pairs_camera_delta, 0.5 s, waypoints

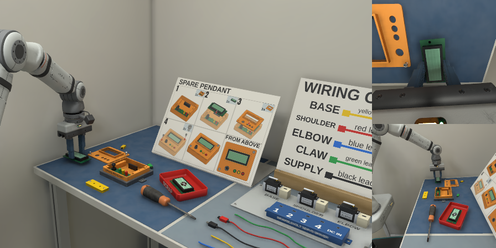R -383 102 1335, -3 95 32, -57 25 -78, 35. Camera 566, 2 -95 -32

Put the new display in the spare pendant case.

position x=+1 y=-46 z=-16 rotation rx=+0.1 ry=+0.0 rz=+0.0 grip=-35
